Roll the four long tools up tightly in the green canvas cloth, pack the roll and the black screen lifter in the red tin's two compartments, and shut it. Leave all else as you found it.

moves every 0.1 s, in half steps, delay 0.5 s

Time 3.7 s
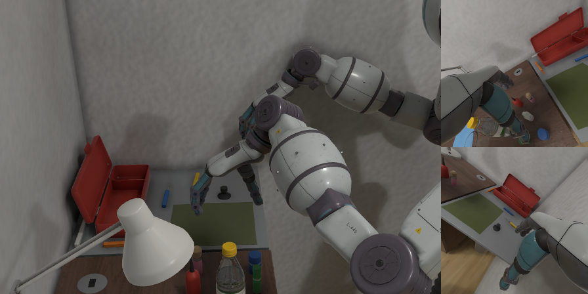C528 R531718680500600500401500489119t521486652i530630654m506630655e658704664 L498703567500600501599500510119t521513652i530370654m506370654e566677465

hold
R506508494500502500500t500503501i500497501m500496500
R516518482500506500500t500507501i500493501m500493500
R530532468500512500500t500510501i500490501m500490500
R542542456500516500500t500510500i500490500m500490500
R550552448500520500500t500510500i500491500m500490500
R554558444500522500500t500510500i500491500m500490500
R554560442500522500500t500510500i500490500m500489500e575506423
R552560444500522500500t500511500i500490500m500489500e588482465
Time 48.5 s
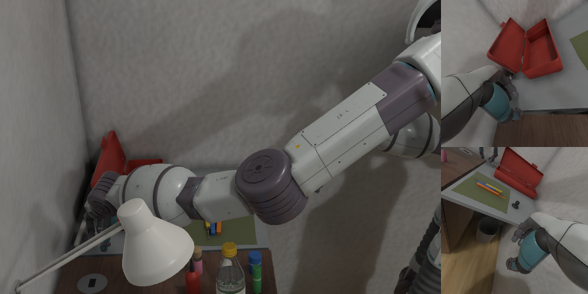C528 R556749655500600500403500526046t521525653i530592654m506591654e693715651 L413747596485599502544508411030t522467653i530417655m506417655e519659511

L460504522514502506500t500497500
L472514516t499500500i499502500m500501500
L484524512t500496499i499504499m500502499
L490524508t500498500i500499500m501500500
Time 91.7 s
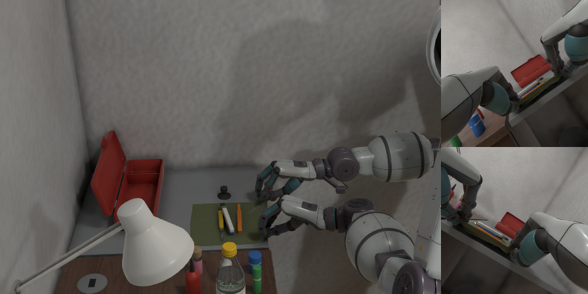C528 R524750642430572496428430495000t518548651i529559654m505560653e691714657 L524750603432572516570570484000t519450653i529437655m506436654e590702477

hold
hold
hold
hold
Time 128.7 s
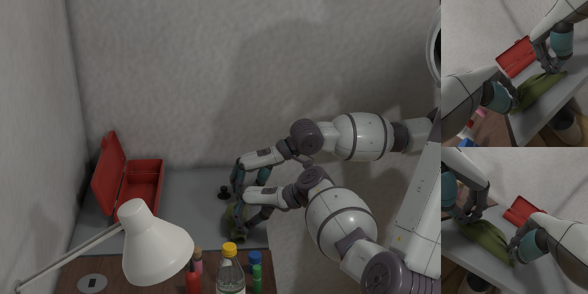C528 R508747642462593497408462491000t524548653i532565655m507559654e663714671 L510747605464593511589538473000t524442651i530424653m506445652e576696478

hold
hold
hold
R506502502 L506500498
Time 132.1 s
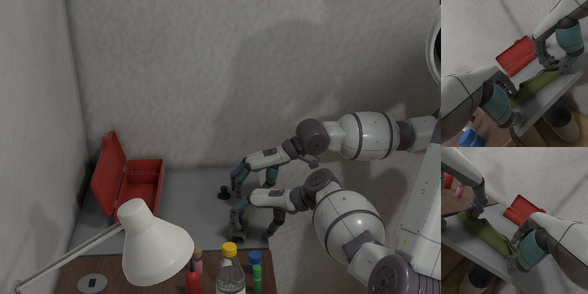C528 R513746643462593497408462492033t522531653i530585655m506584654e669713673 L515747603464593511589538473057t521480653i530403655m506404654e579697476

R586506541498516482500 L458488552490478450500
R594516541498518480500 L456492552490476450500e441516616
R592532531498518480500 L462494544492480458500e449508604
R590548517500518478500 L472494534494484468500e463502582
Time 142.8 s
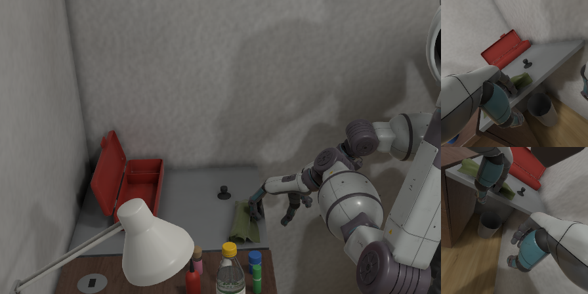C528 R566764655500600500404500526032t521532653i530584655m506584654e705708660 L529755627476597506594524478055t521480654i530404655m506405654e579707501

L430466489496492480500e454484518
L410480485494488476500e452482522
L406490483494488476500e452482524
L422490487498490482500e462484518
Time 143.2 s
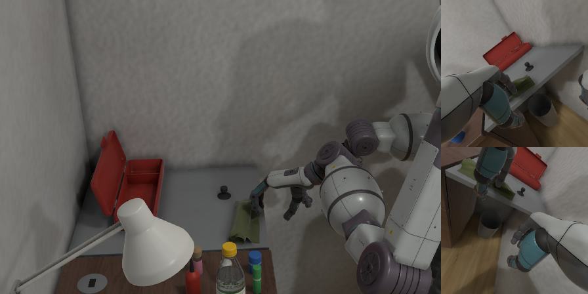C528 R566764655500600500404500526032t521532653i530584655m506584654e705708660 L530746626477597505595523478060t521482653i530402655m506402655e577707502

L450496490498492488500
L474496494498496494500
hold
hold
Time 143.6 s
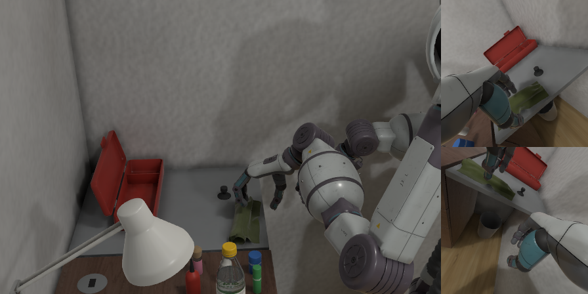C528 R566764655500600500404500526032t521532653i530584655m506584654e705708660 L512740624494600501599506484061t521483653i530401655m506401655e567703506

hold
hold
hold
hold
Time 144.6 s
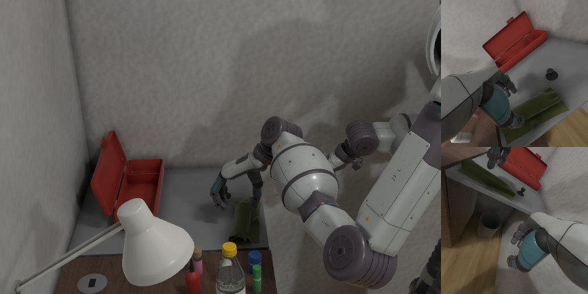C528 R566764655500600500404500526032t521532653i530584655m506584654e705708660 L506739622500600500599500488061t521483653i530401655m506401655e563701508

L498542500
L502538500
L506534500
L506532500e506502494
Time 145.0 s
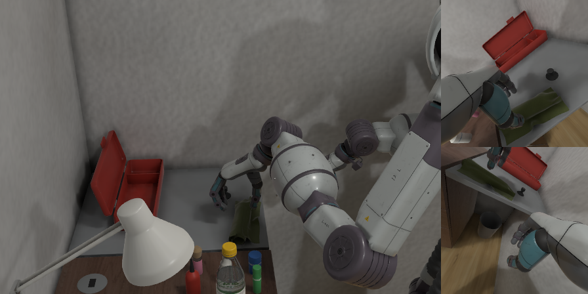C528 R566764655500600500404500526032t521532653i530584655m506584654e705708660 L505742622501600499599499487061t521483653i530401655m506401655e563702508

L504530498
L502526498
L502516500
hold
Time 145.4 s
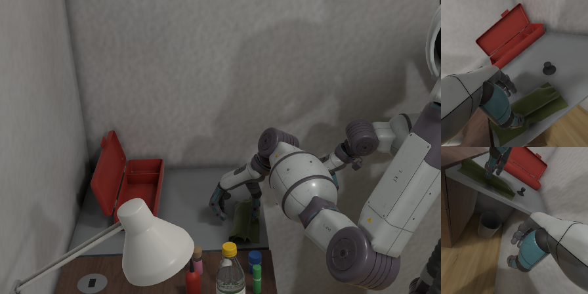C528 R566764655500600500404500526032t521532653i530584655m506584654e705708660 L505749622502600499599498486061t521483653i530401655m506401655e566703508

Lt501500500
hold
hold
Li501499500
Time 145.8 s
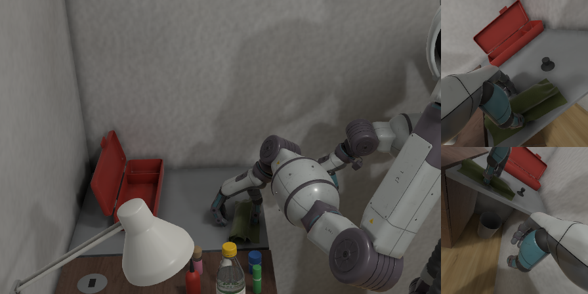C528 R566764654500600500404500526032t521532653i530584655m506584654e705708660 L506753622501600500599499486061t521483653i529402654m506401654e566703507

Lt501501500
L504514498t501497500i500503500m500504500
L506514498t500493500i500507500m500507500
L508514498t500490500i500511500m500510500
Lt500488500m500510500
Lt501488500i500512500m500511500
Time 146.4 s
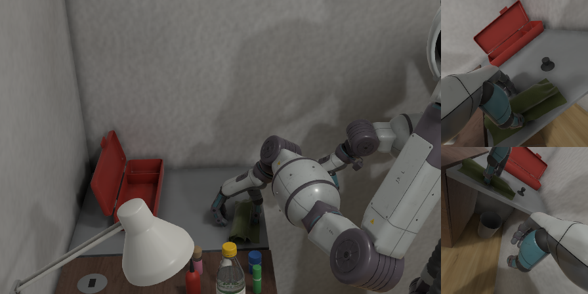C528 R566765654500600500404500526032t521532653i530584655m506584654e705708660 L506753622501600500599499486061t521482653i530401654m506401654e566703507

Lt501488500i500512500m500511500
Lt501488500i500512500m500511500
Lt500494499i500514499m500500499
Lt500495499i500504500m500503499
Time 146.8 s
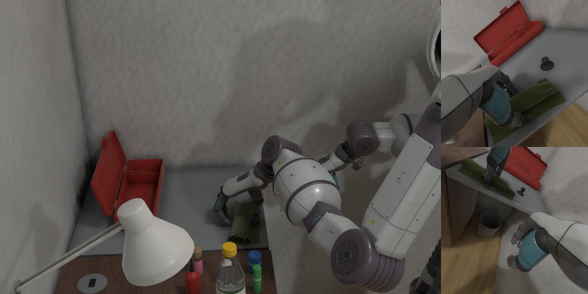C528 R566764654500600500404500526032t521532653i530584655m506584654e705708660 L507753622501600500599499486046t520476654i530408655m506412654e567703507

Lt501488497i500506498m500506498
Lt501482496i500510497m500508498
Lt502479496i500512497m501508498
hold
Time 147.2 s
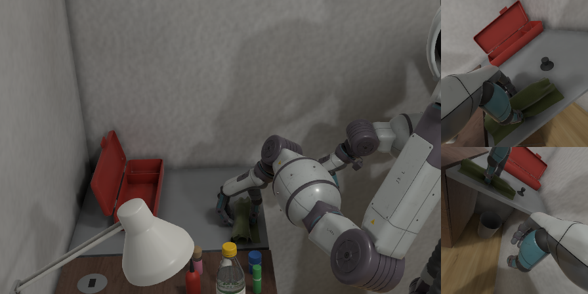C528 R566764654500600500404500526032t521532653i530584655m506584654e705708660 L506752622501600500599499486037t521474654i530415656m505417655e567703507

hold
hold
hold
hold
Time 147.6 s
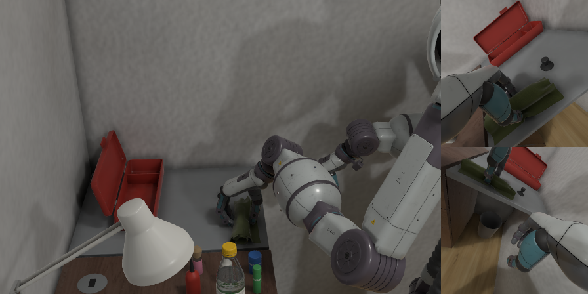C528 R566764654500600500404500526032t521532653i530584655m506584654e705708660 L507753622501600500599499486034t521472654i530416655m506418655e567703507

hold
hold
hold
hold
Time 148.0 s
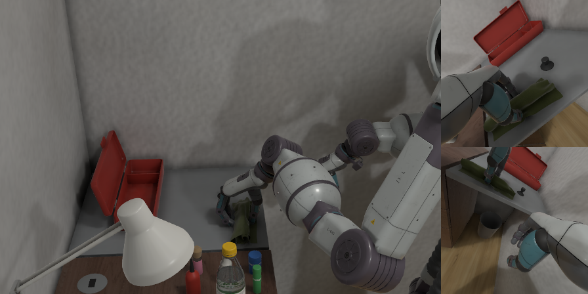C528 R566764654500600500404500526032t521532653i530584655m506584654e705708660 L507753622501600500599499486034t521472654i530416655m506418655e567703507

hold
L504510500
L504498500
L502486500
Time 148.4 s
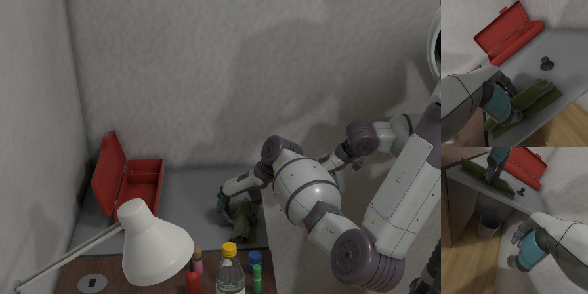C528 R566764654500600500404500526032t521532653i530584655m506584654e705708660 L507753622501600500599499486034t521472654i530416655m506418655e567703507

L500474500
L500470500
L502472498
L500480500
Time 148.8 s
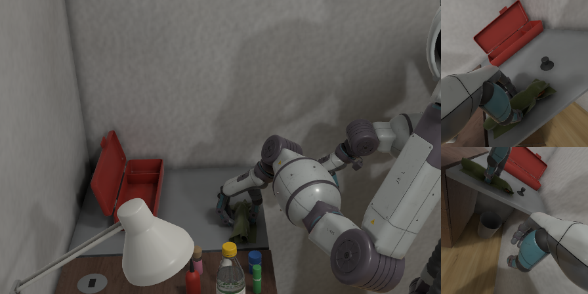C528 R566764654500600500404500526032t521532653i530584655m506584654e705708660 L507752622502600500599498486034t521472654i530416655m506418655e567703507

L500492500m500508497
hold
hold
hold
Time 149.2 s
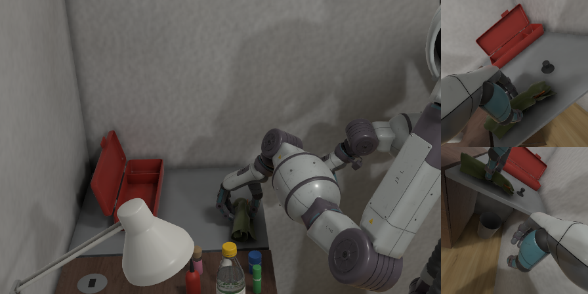C528 R566764655500600500404500526032t521532653i530584655m506584654e705708660 L507746622501600500599499486034t521472654i530416655m506418656e566703507

hold
hold
hold
hold
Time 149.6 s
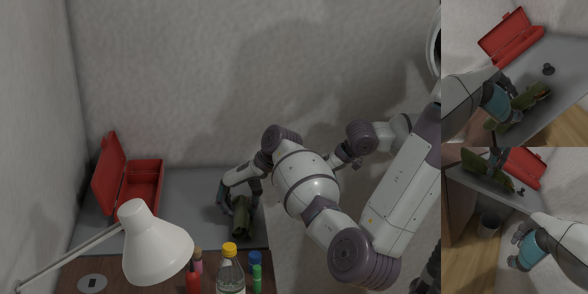C528 R566764655500600500404500526032t521532653i530584655m506584654e705708660 L507745622502600500599498486034t521472654i530416655m506418656e565703507

hold
hold
hold
hold
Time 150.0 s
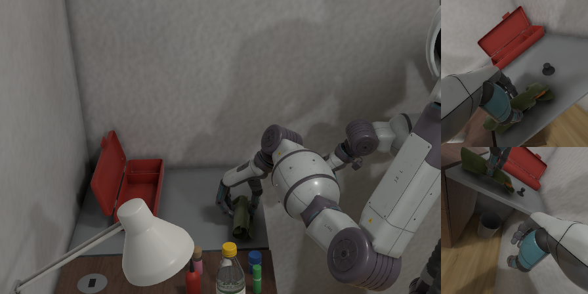C528 R566764655500600500404500526032t521532653i530584655m506584654e705708660 L507745622502600500599498486034t521472654i530416655m506418655e565703508

hold
hold
hold
hold
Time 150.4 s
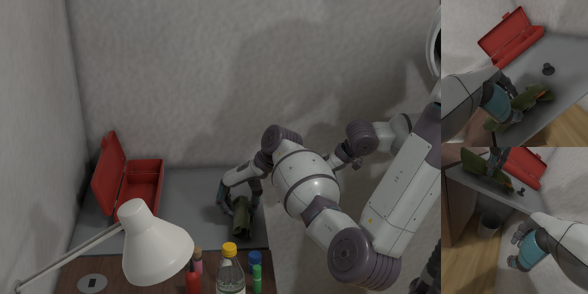C528 R566764655500600500404500526032t521532653i530584655m506584654e705708660 L507745622502600500599498486034t521472654i530416655m506418655e565703508

hold
hold
hold
hold
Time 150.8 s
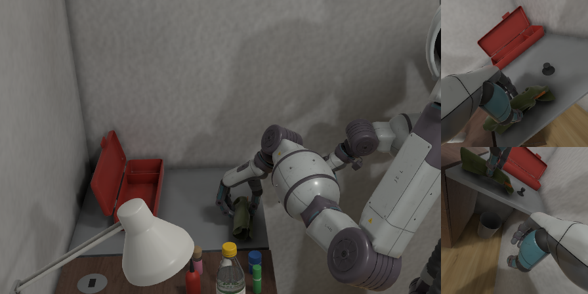C528 R566764655500600500404500526032t521532653i530584655m506584654e705708660 L507745622502600500599498486034t521472654i530416655m506418655e565703508

hold
hold
hold
hold
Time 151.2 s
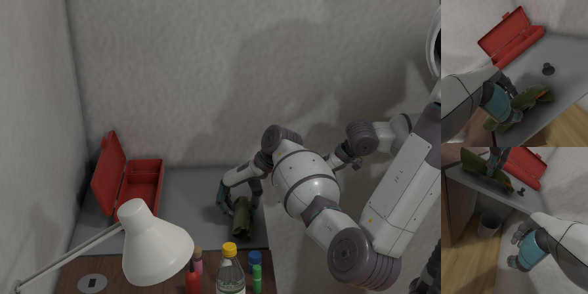C528 R566764655500600500404500526032t521532653i530584655m506584654e705708660 L507745622502600500599498486034t521472654i530416655m506418655e565703508

hold
hold
hold
hold
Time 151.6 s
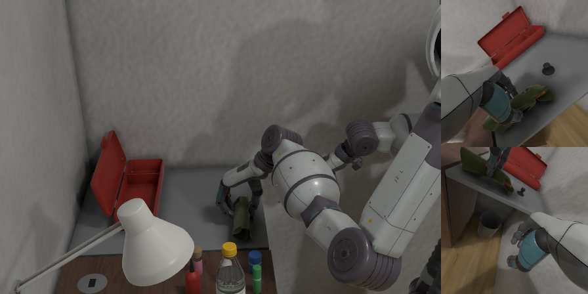C528 R566764655500600500404500526032t521532653i530584655m506584654e705708660 L507745622502600500599498486034t521472654i530416655m506418655e565703508

hold
hold
hold
hold
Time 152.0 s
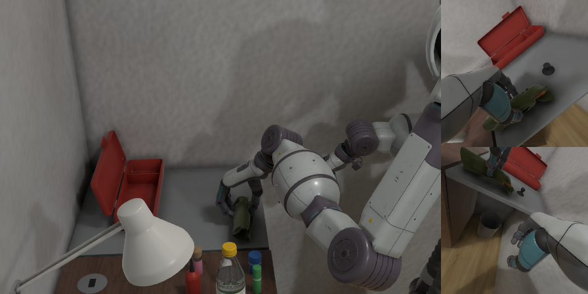C528 R566764655500600500404500526032t521532653i530584655m506584654e705708660 L507745622502600500599498486034t521472654i530416655m506418655e565703508

hold
hold
hold
hold
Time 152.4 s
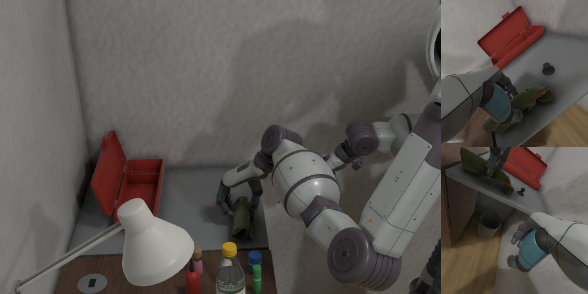C528 R566764655500600500404500526032t521532653i530584655m506584654e705708660 L507745622502600500599498486034t521472654i530416655m506418655e565703508

hold
hold
hold
hold
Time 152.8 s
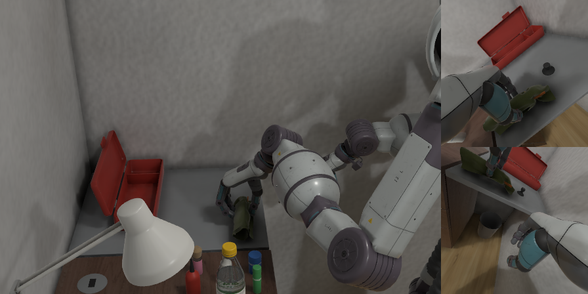C528 R566764655500600500404500526032t521532653i530584655m506584654e705708660 L507745622502600500599498486034t521472654i530417655m506418655e565703508

hold
hold
hold
hold
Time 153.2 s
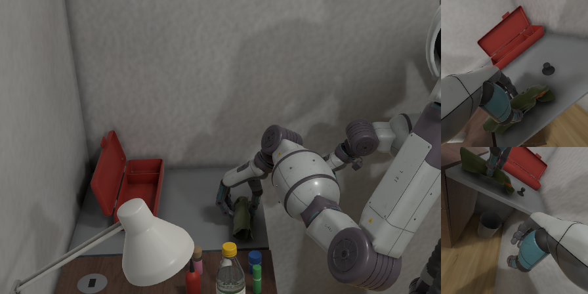C528 R566764655500600500404500526032t521532653i530584655m506584654e705708660 L507745622502600500599498486034t521472654i530417655m506418655e565703507

hold
hold
hold
hold
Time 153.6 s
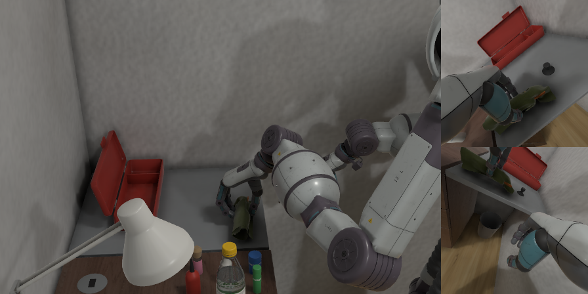C528 R566764655500600500404500526032t521532653i530584655m506584654e705708660 L507745622502600500599498486034t521472654i530417655m506418655e565703508

hold
hold
hold
hold
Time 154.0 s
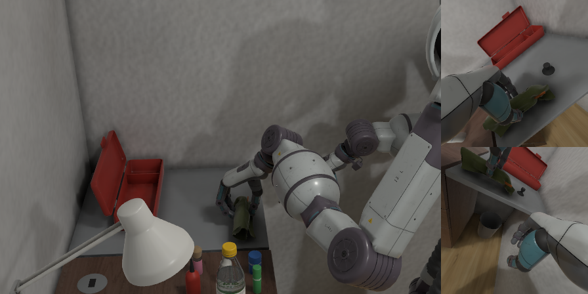C528 R566764655500600500404500526032t521532653i530584655m506584654e705708660 L507745622502600500599498486034t521472654i530417655m506418655e565703508

hold
hold
hold
hold
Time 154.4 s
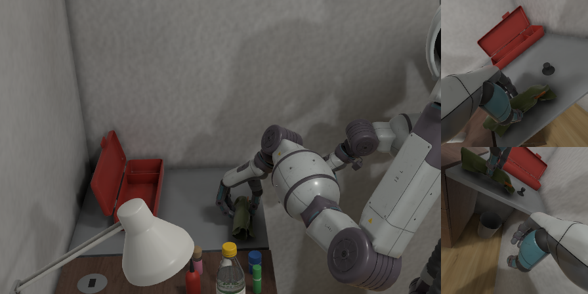C528 R566764655500600500404500526032t521532653i530584655m506584654e705708660 L507745622502600500599498486034t521472654i530417655m506418655e565703508

L482488506
L464476512e472488516
L448466518t501483497i500509498e462482524
L440464520e460482530
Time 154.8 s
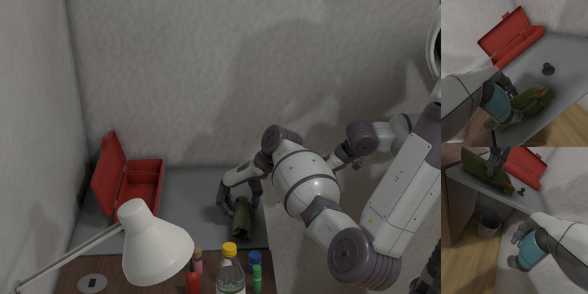C528 R566764655500600500404500526032t521532653i530584655m506584654e705708660 L507745622502600500599498486034t521472654i530417655m506418655e565703508

L434460521t501484497m500507498e460480532
L434464521e462480534
L432466523500500502500e464478534
L432474523500498504500e466480534
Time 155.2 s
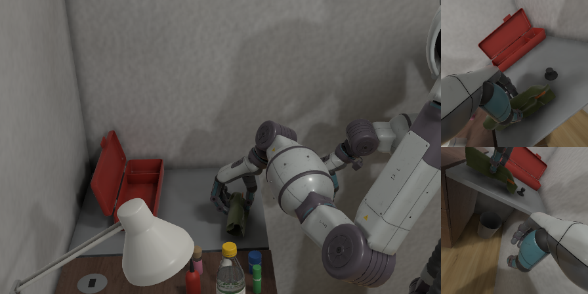C528 R566764655500600500404500526032t521532653i530584655m506584654e705708660 L499740625502600499599498486034t521472654i530417655m506418655e561700511

L430480523502496508500e472482534
L430488523502496512500e476486532
L430492523502496514500e478486534
L430498523502496512500e480486536
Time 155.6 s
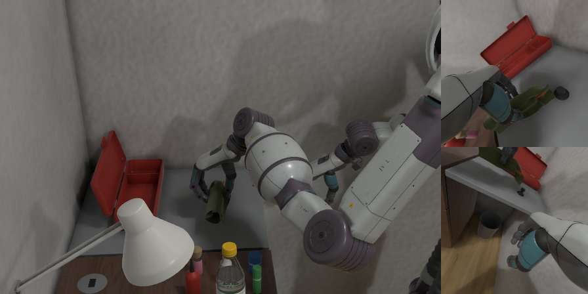C528 R566764655500600500404500526032t521532653i530584655m506584654e705708660 L486734629502600499599498486034t521472654i530417655m506418656e552696518

L428498523502496514500e482484538
L428500523502494514500e482484538
L430500523502494514500e482484540
L430500523502496514500e482484540
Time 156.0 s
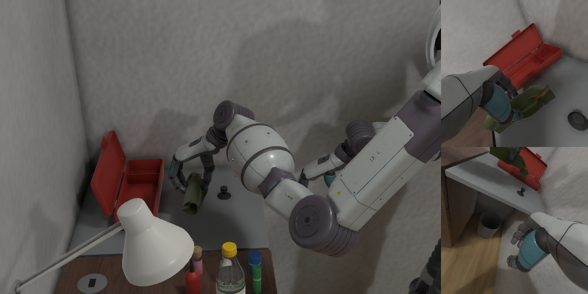C528 R566764654500600500404500526032t521532653i530584655m506584654e705708660 L468731635494600500599506489034t521472654i530417655m506418656e546692526

L430498525502496514500e482480544
L430500523500494514500e482478546
L430498523502494514500
L432500521502496512500
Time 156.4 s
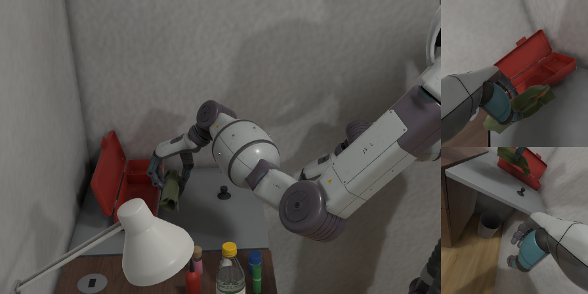C528 R566765655500600500404500526032t521532653i530584655m506584654e705708660 L454731640487599500599513493034t521472654i530417655m506418656e542689535

L444500520502498510500
L460498514500498510500
L480500506500498506500
hold
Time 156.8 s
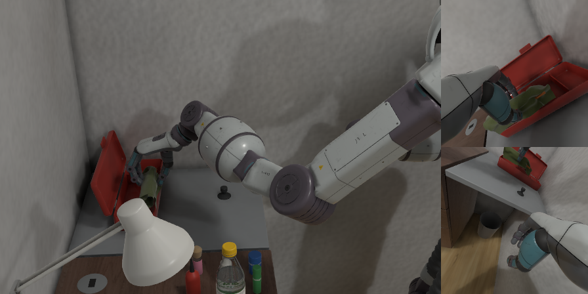C528 R566764655500600500404500526032t521532653i530584655m506584654e705708660 L436731646477597500597523497034t521472654i530417655m506418656e538684545

hold
hold
hold
hold
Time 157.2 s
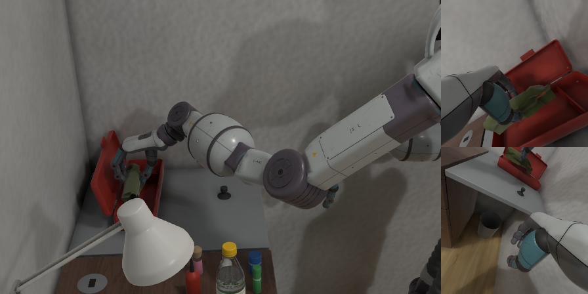C528 R566764655500600500404500526032t521532653i530584655m506584654e705708660 L429731649473596500596527498034t521472654i530417655m506418656e536680552

L496520496500500504500
L494540492
L494552492500498504500
L494544494e506504504
L504540496
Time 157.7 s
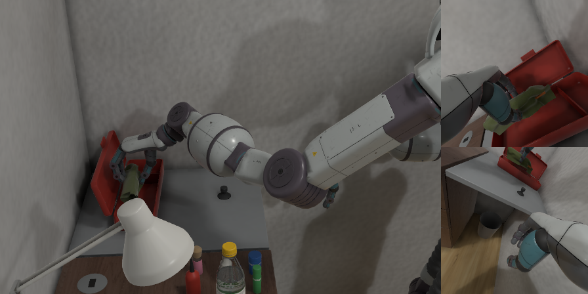C528 R566764655500600500404500526032t521532653i530584655m506584654e705708660 L429731648473596500596527499034t521472654i530417655m506418656e536680552

L508534496500500498500
L512528500500500494500
L512524498500500494500
L510522500500500496500
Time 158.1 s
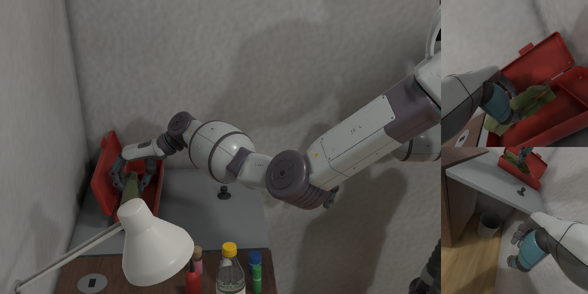C528 R566764655500600500404500526032t521532653i530584655m506584654e705708660 L427740647470595500595530499034t521472654i530417655m506418656e537682554

L506522500
L504522498
L498516498500500496500
hold
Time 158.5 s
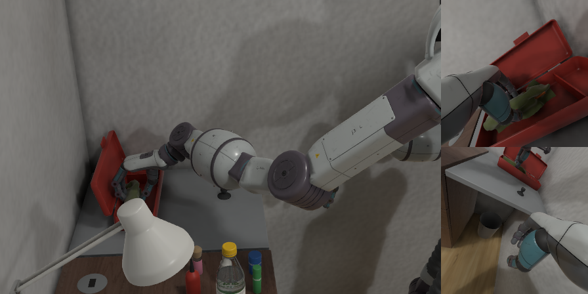C528 R566764655500600500404500526032t521532653i530584655m506584654e705708660 L429746647473596500596527499034t521472654i530417655m506418656e539683554

hold
hold
hold
hold
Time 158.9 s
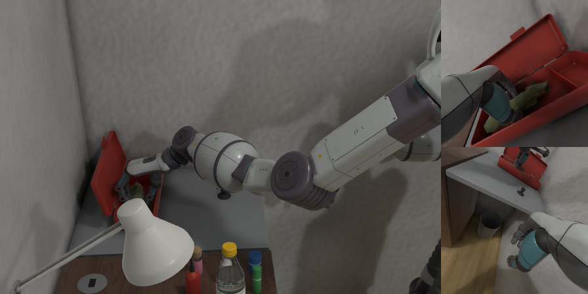C528 R566764654500600500404500526032t521532653i530584655m506584654e705708660 L431749647473596500596527499033t522472654i530417655m506419655e540683555

hold
hold
hold
hold
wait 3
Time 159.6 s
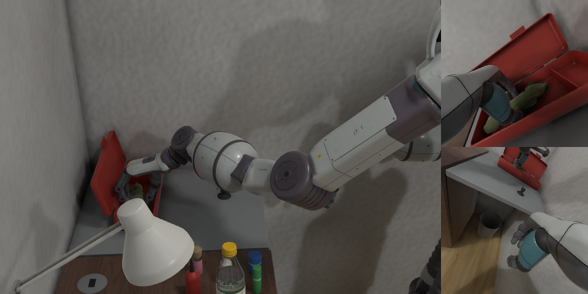C528 R566764654500600500404500526032t521532653i530584655m506584654e705708660 L431749647474596500596526499033t522472654i530417655m506419655e539683555

hold
hold
hold
L498506498t500485497i500507498m500505498
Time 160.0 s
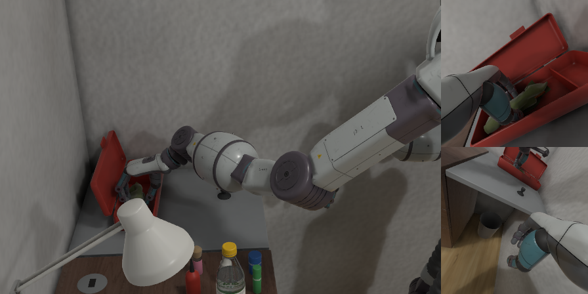C528 R566764655500600500404500526032t521532653i530584655m506584654e705708660 L431749647474596500596526499033t522472654i530417655m506419655e539683555

L498504498t500491498i500502499m500499499
Lt499499499i500496500m500493499
L498500500t499501499i500494500m500491499
L498494500i500494500m500490500
L498486500t498502499i500497500m500488501
L500476500t498502499m500487502
L502468500m500491501
L504460498500500498500m500501500
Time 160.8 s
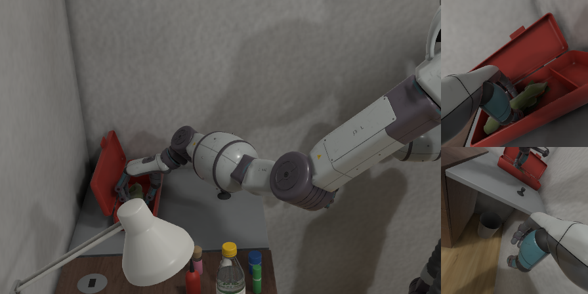C528 R566764655500600500404500526032t521532653i530584655m506584654e705708660 L431749647474597500597526499035t523472654i530415655m506419654e539684555

L506452500500500494500m500504500e486490484
L508454500500500492500e486488486
L510460500500500492500m500502500e490490492
L506476500
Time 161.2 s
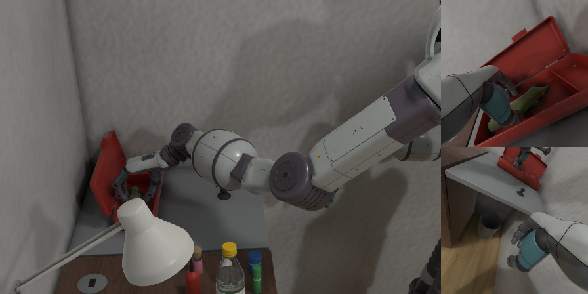C528 R566764655500600500404500526032t521532653i530584655m506584654e705708660 L431745647474597500597526499044t521474653i530410655m506407655e539683553

hold
hold
hold
hold
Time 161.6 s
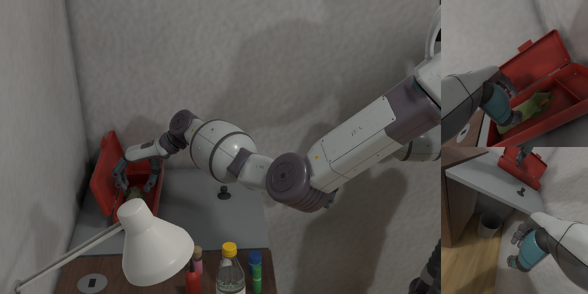C528 R566764655500600500404500526032t521532653i530584655m506584654e705708660 L432735647478598500598522500043t521474653i530410655m506410655e537682550

hold
L500502494 B500500499
L500502482 B502499497
L500502468500498500500 B505498493
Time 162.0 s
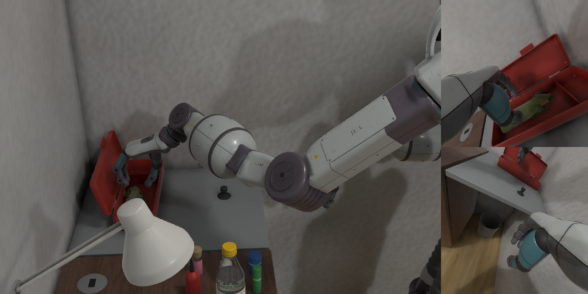C528 R566764655500600500404500526032t521532653i530584655m506584654e705708660 L433733647479598500598521499043t521474653i530410655m506410655e536681550

L500502456500494500500 B507496489
L500502444500494500500 B509494485
L501500434500494500500 B510493483
L503502426500492500500e504510438 B511493481
